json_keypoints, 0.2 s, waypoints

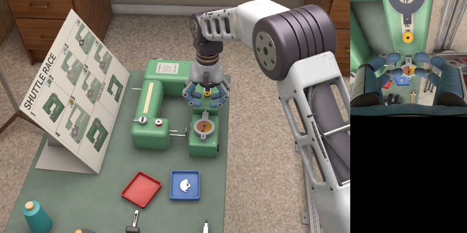R 602 -557 114, 1 12 -99, -100 -1 -1, 26, tips 19 -22 131, 18 20 131, -18 19 131, -18 -20 131. Base. Camera 550 275 999, 11 -65 -75, -99 -12 -4
{"arm": {"points": [601.4, -571.3, 233.1, 624.9, -557.2, 114.1, 579.3, -557.5, 113.8], "thumb": [18.9, -21.8, 130.6], "index": [18.4, 19.7, 131.0], "middle": [-18.4, 19.3, 130.9], "ring": [-18.4, -20.4, 131.1]}, "base": [0.0, 0.0, 0.000]}

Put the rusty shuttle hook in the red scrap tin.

{"arm": {"points": [602.6, -526.9, 231.2, 621.0, -505.5, 113.1, 583.8, -505.7, 113.1], "thumb": [18.9, -15.8, 130.6], "index": [18.4, 14.7, 131.0], "middle": [-18.4, 15.3, 130.9], "ring": [-18.4, -15.4, 131.1]}}
